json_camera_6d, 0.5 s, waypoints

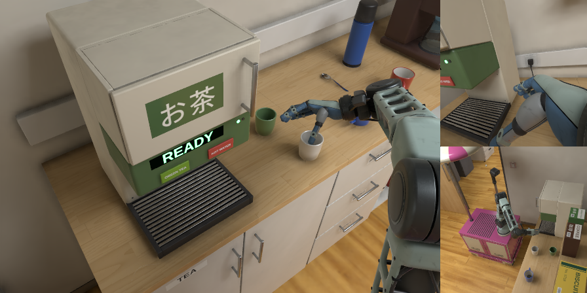R 197 -46 898, -68 73 12, -59 -63 51, 81, tips 13 -10 103, 18 89 104, 3 90 105, -11 90 102, -24 88 86. Camera 823, -1 -71 -71
{"arm": {"position": [0.197, -0.046, 0.898], "rotation": [-0.447, -0.272, -0.853, -0.587, -0.631, 0.508], "gripper": 0.081, "thumb": [0.013, -0.010, 0.103], "index": [0.018, 0.089, 0.104], "middle": [0.003, 0.090, 0.105], "ring": [-0.011, 0.090, 0.102], "little": [-0.024, 0.088, 0.086]}}

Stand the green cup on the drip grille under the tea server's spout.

{"arm": {"position": [0.205, -0.132, 1.070], "rotation": [-0.552, -0.205, -0.808, -0.488, -0.707, 0.512], "gripper": 0.081, "thumb": [0.013, -0.010, 0.103], "index": [0.018, 0.089, 0.104], "middle": [0.003, 0.090, 0.105], "ring": [-0.011, 0.090, 0.102], "little": [-0.024, 0.088, 0.086]}}
